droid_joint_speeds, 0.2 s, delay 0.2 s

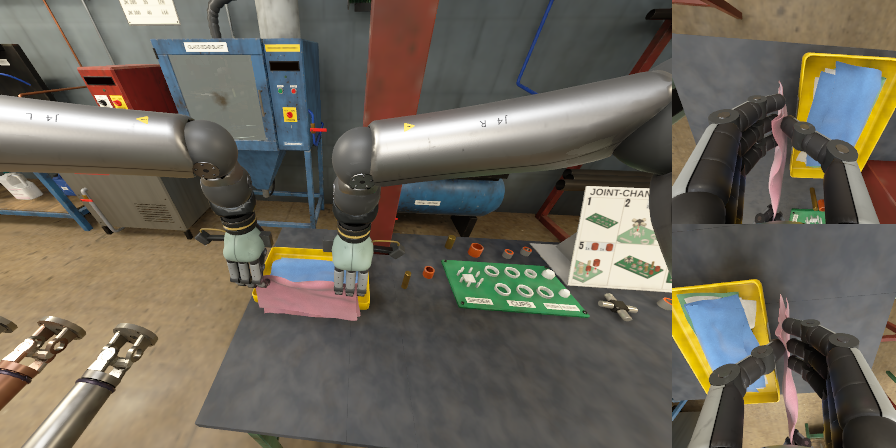R joints 124 10 -108 105 -70 30 5, 457 9 151, 0 0 -100, -100 0 0, 0, tips 0 -8 144, 23 8 147, 0 10 146, -23 8 147. L joints 136 41 -125 120 -71 27 -17, 458 222 151, 0 0 -100, 100 0 0, 0, tips 0 5 142, 23 -8 146, 0 -11 147, -23 -8 146. Torso joints 652. Base. Head 6 37. Camera 141 10 560, 79 8 -61, 10 -100 0

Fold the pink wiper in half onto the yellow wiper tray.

[-0.11, -0.06, -0.12, -0.18, 0.05, -0.07, -0.14, 1.00, 0.000, 0.000, 0.000, 0.000, 0.000, 0.000, 0.000, 0.000, 0.000, 0.000, 0.000, 0.000, -0.17, -0.05, -0.05, -0.16, 0.08, -0.14, -0.09, 1.00, 0.000, 0.000, 0.000, 0.000, 0.000, 0.000, 0.000, 0.000, 0.000, 0.000, 0.000, 0.000, 0.000, 0.000, 0.000, 0.00, 0.00, 0.00]
